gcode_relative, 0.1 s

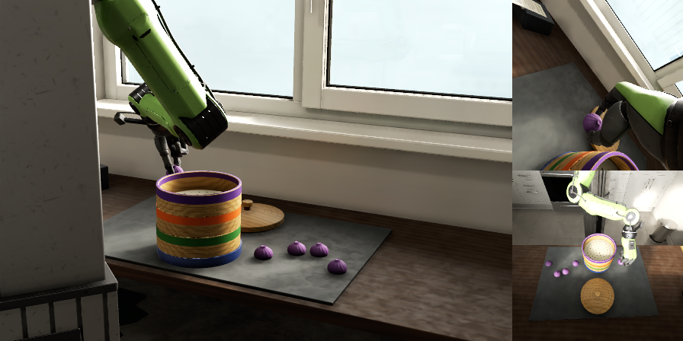R 409 -416 179, -14 -17 -98, 81 -59 -1, 20, tips 15 22 124, 15 70 125, 6 45 66, -10 41 59. Camera -1253 105 668, 88 -39 -28, -41 -91 1

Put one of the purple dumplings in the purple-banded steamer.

G91 G1 X-17.3 Y1.7 Z14.0 A-0.6 B-0.3 C-2.7 S5.7
